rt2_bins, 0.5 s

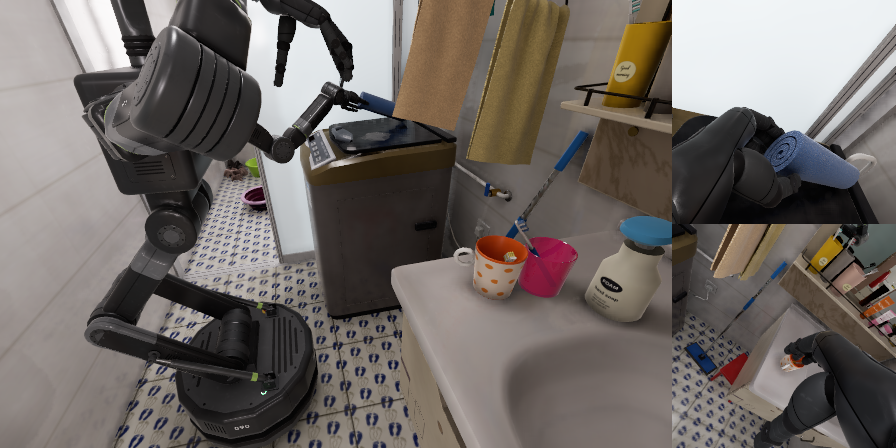R 355 -225 1197, 0 0 -100, 100 0 0, 96, tips 15 -12 123, 21 106 124, 4 106 125, -13 107 122, -28 104 102. L 635 571 999, 88 19 -44, 21 -98 0, 33, tips 15 -25 124, 21 -75 125, 4 -71 125, -12 -65 121, -28 -69 110. Camera 308 -815 1251, 9 85 -52, 98 -16 -8

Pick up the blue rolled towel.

0 128 128 128 128 128 128 0 128 128 128 128 128 128 128 128 128 128 128 128 128 128 128 115 125 96 113 200 126 209 127 127 127 128 128 128 128 128 128 128 129 127 128 128 128
